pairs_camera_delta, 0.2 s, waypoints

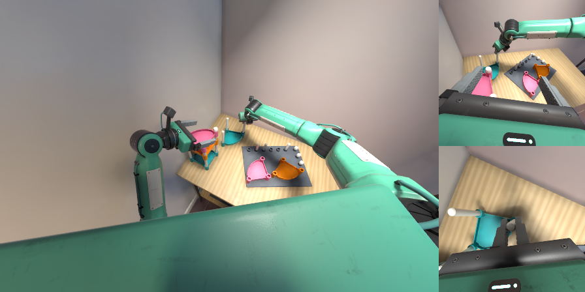R 168 -159 951, -4 15 99, 99 -10 5, 14. L -65 -55 563, 70 -23 68, 63 64 -43, 110. Base. Camera 1651, 0 -56 -83

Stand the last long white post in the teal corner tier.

R: position x=+0 y=+7 z=+10 grip=-14 | L: position x=+0 y=+0 z=+0 rotation rx=-0.1 ry=+0.0 rz=+0.0 | base forward=+0 left=+0 turn_left=+0.0
